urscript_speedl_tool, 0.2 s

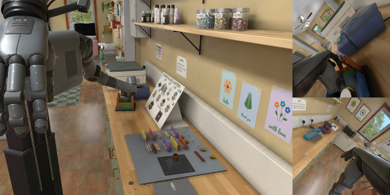R -161 130 333, -1 100 0, 19 1 -98, 96, tips 17 -13 122, 29 106 123, 6 107 125, -18 107 121. L -162 612 1742, -18 98 9, 35 15 -92, 2, tips 16 -33 107, 25 -57 109, 6 -45 63, -13 -42 57. Base. Camera 660, 0 32 95, 100 0 0

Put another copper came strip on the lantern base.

speedl(in_tool([0.000, 0.000, 0.000, 0.00, 0.00, 0.00]), a=5) # right
rq_move(0) # right
set_thumb([0.000, 0.000, 0.000]) # right
set_index([0.000, 0.000, 0.000]) # right
set_middle([0.000, 0.000, 0.000]) # right
set_ring([0.000, 0.000, 0.000]) # right
speedl(in_tool([0.000, -0.002, 0.002, 0.00, 0.00, 0.00]), a=5) # left
rq_move(238) # left
set_thumb([0.000, 0.008, 0.000]) # left
set_index([0.001, -0.012, 0.000]) # left
set_middle([0.000, 0.003, 0.008]) # left
set_ring([0.000, 0.001, 0.006]) # left
set_base([0.000, 0.000, 0.00])
